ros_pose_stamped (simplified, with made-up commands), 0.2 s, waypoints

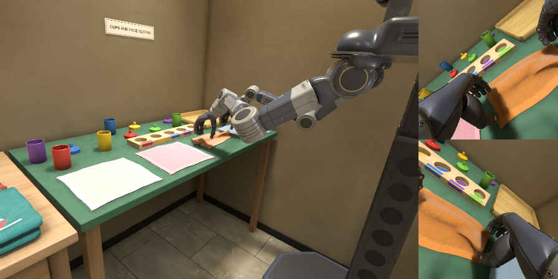R 677 -95 65, 4 4 -100, 100 0 4, 50, tips 15 14 125, 21 79 125, 4 80 125, -13 80 122, -27 82 109. L 657 107 61, 5 -5 -100, -100 0 -5, 50, tips 15 -15 124, 21 -79 125, 4 -80 125, -13 -80 122, -27 -82 109. Base. Camera -43 961 417, 59 -74 -33, -77 -64 7
right_pose: {position: {x: 0.6769, y: -0.0948, z: 0.0655}, orientation: {x: -0.706, y: -0.708, z: -0.029, w: 0.000}}
right_gripper: {position: 0.0504}
right_thumb: {thumb_x: 0.0151, thumb_y: 0.0140, thumb_z: 0.1245}
right_index: {index_x: 0.0212, index_y: 0.0792, index_z: 0.1250}
right_middle: {middle_x: 0.0040, middle_y: 0.0796, middle_z: 0.1252}
right_ring: {ring_x: -0.0127, ring_y: 0.0797, ring_z: 0.1217}
right_little: {little_x: -0.0273, little_y: 0.0817, little_z: 0.1092}
left_pose: {position: {x: 0.6567, y: 0.1067, z: 0.0612}, orientation: {x: 0.706, y: -0.707, z: 0.033, w: 0.000}}
left_gripper: {position: 0.0500}
left_thumb: {thumb_x: 0.0151, thumb_y: -0.0145, thumb_z: 0.1241}
left_index: {index_x: 0.0214, index_y: -0.0794, index_z: 0.1251}
left_middle: {middle_x: 0.0040, middle_y: -0.0796, middle_z: 0.1249}
left_ring: {ring_x: -0.0125, ring_y: -0.0801, ring_z: 0.1216}
left_little: {little_x: -0.0273, little_y: -0.0817, little_z: 0.1091}
base: {forward: 0.0000, left: 0.0000, turn_left: 0.000}

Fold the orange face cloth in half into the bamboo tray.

right_pose: {position: {x: 0.6669, y: -0.0966, z: 0.0576}, orientation: {x: -0.706, y: -0.708, z: -0.032, w: -0.003}}
right_gripper: {position: 0.0507}
right_index: {index_x: 0.0213, index_y: 0.0794, index_z: 0.1253}
right_middle: {middle_x: 0.0040, middle_y: 0.0799, middle_z: 0.1250}
right_ring: {ring_x: -0.0126, ring_y: 0.0796, ring_z: 0.1217}
right_little: {little_x: -0.0270, little_y: 0.0816, little_z: 0.1091}
left_pose: {position: {x: 0.6387, y: 0.1064, z: 0.0541}, orientation: {x: 0.706, y: -0.707, z: 0.031, w: -0.004}}
left_gripper: {position: 0.0496}
left_thumb: {thumb_x: 0.0149, thumb_y: -0.0147, thumb_z: 0.1241}
left_index: {index_x: 0.0214, index_y: -0.0793, index_z: 0.1249}
left_middle: {middle_x: 0.0041, middle_y: -0.0797, middle_z: 0.1249}
left_ring: {ring_x: -0.0132, ring_y: -0.0799, ring_z: 0.1223}
left_little: {little_x: -0.0279, little_y: -0.0821, little_z: 0.1092}
